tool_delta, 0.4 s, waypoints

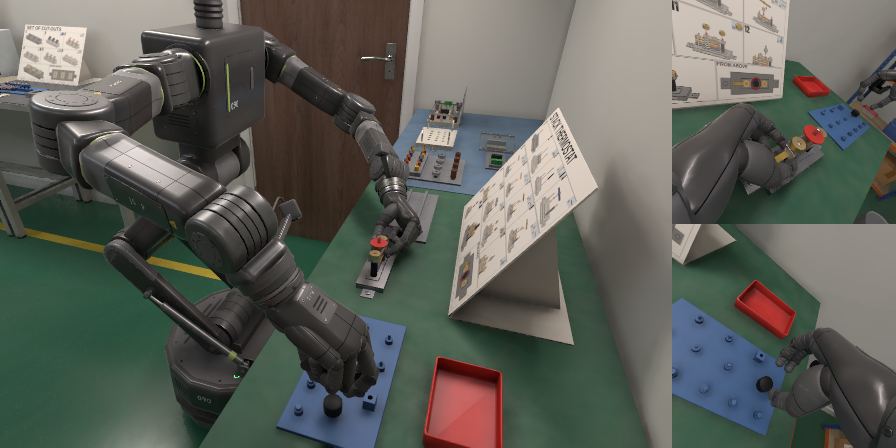R 1 416 354, 0 100 0, 95 0 -32, 30, tips 15 25 124, 24 69 125, 6 70 125, -10 40 66, -21 39 60. L 98 457 699, -55 47 -69, -78 0 62, 6, tips 15 -32 124, 15 -61 125, 7 -44 66, -10 -42 58, -22 -41 53. Base. Camera 491, 1 50 87, 100 -1 0

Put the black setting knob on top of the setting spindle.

R500501533500500500499t500500500i500500500m500500499r500500500l500500500 L500500500500500500494t501494499i500504499m500500500r500500500l500500500 B500500500
